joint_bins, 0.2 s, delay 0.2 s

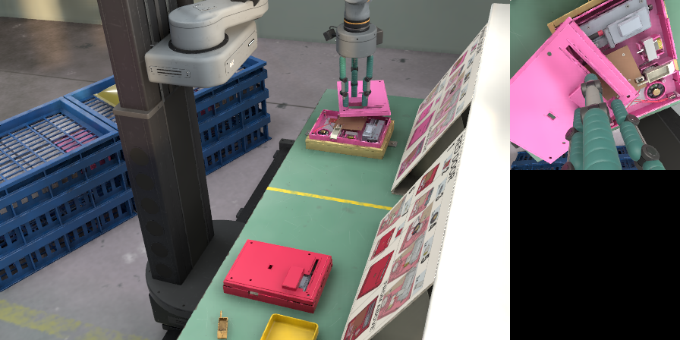R joints -56 57 34 130 -5 20 -23, 435 128 841, 0 0 -100, 30 -95 0, 41. Torso joints 752. Base. Camera 783 -1323 1650, -34 75 -57, 93 36 -7

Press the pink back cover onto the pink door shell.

146 115 129 126 127 130 65 71 128 128 128 128
